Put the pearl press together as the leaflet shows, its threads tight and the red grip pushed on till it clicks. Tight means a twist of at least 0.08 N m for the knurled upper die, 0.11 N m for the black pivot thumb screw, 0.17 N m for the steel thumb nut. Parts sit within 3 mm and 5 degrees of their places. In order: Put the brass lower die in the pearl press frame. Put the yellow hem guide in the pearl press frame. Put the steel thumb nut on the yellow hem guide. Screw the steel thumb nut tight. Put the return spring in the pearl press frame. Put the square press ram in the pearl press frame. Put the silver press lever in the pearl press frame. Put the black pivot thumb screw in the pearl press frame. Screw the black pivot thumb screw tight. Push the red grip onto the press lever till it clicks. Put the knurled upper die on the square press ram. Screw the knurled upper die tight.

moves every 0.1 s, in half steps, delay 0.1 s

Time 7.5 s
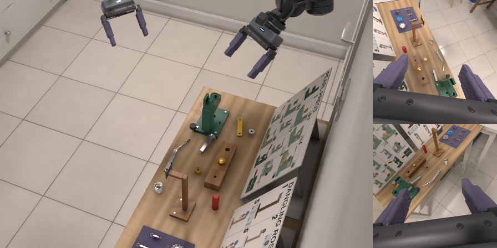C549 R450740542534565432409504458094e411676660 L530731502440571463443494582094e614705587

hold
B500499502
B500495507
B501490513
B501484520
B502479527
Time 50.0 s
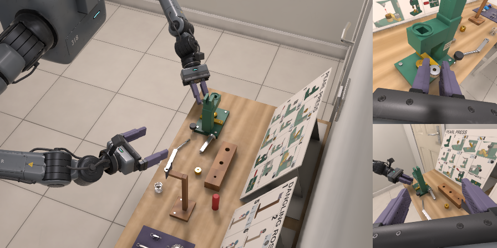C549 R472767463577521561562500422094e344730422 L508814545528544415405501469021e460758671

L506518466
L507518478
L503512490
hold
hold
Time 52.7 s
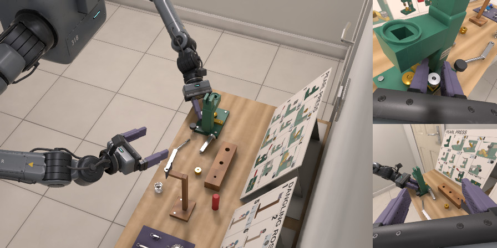C549 R472767463577521561562500422094e344730422 L510821533527542414405500470025e462769659

L491500555
L484500542
L485500510
L496498465
L512500442
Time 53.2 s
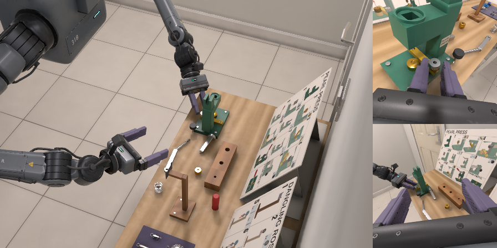C549 R472767463577521561562500422094e344730422 L508821540528543414405500470026e460765665

L519500459
L516500492
L501500532
L491500557
L484500542e480482531
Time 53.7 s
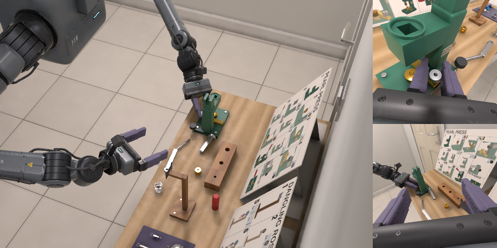C549 R472767463577521561562500422094e344730422 L510821537527542413405500470026e462767661

L485500510
L496500465
L513500444
L517500460
L516500492
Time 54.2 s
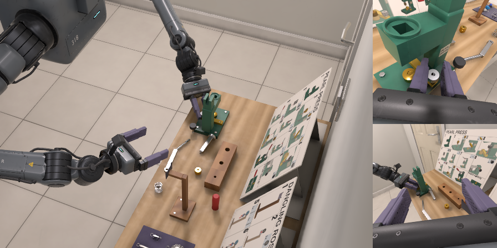C549 R472767463577521561562500422094e344730422 L510821533528542414405500470026e460768661

L501500532
L491500557
L484500542
L485500510
L496500467
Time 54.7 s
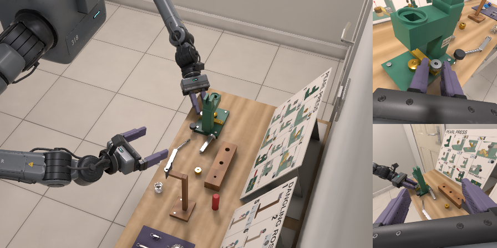C549 R472767463576521561562500422094e344730422 L508821541527542414405500470025e459765665

L513500444
L519500459
L516500492
L501500532
L491500555
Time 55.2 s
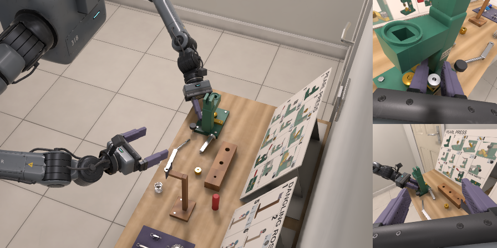C549 R472767463577521561562500422094e344730422 L510821534527542413405500470025e461769659

L484500542
L485500510
L496500467
L511502445
L519500459
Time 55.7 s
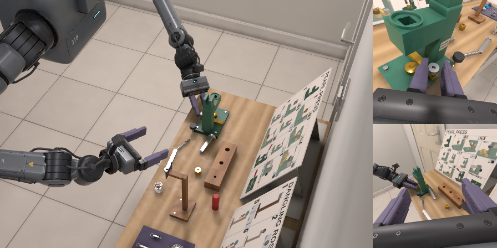C549 R472767463577521561562500422094e344730422 L508821536528542414405500470026e459766663

L516500492
L503500531
L491500555
L484500542
L485500510
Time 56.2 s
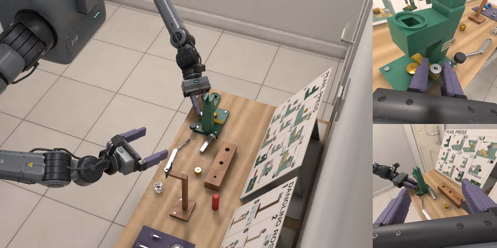C549 R472767463577521561562500422094e344730422 L509821540527542414405500470025e460766663

L496500467
L511500445
L517500460
L516500492
L503502531
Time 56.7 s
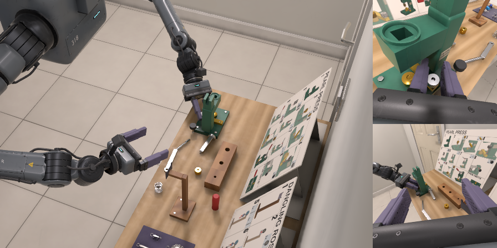C549 R472767463577521561562500422094e344730422 L510821533527542414405500470025e461769659

L491500555
L482500543
L485500510
L496500467
L513500444
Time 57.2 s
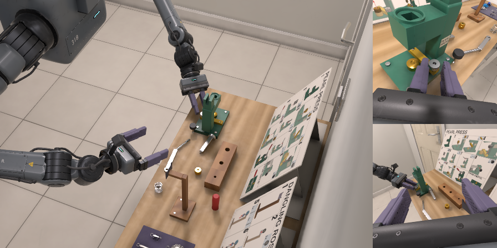C549 R472767463576521561562500422094e344730422 L508821540528542414405500470026e459765665

L519500459
L516500492
L502502533
L491500557
L483500540
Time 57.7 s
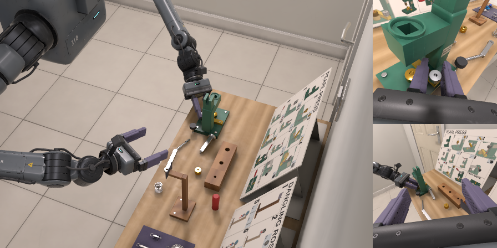C549 R472767463577521561562500422094e344730422 L510821537527542413405500470026e461767661

L485500510
L496500467
L511500445
L517500460
L516500492
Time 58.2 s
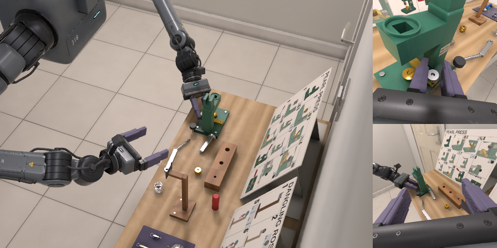C549 R472767463577521561562500422094e344730422 L510821534528542414405500470025e461768661

L504500533
L491500557
L484500542
L485500510
L496500467
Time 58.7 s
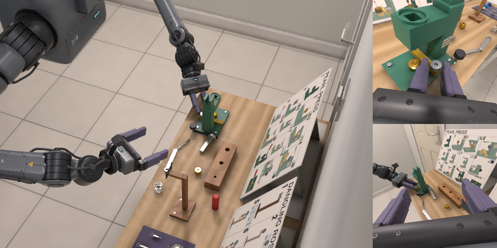C549 R472767463576521561562500422094e344730422 L508821541527542414405500470025e460765665

L511500445
L519500459
L516500492
L504500533e491488521
L489500557
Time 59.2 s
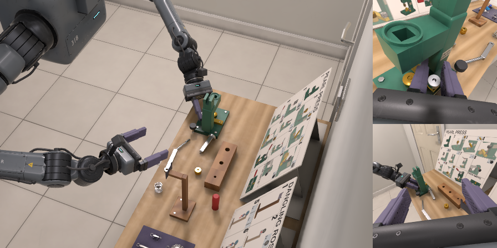C549 R472767463577521561562500422094e344730422 L510821534527542413405500470026e462769659

L483500545
L484500515
L498500484
L510500471
L511500479
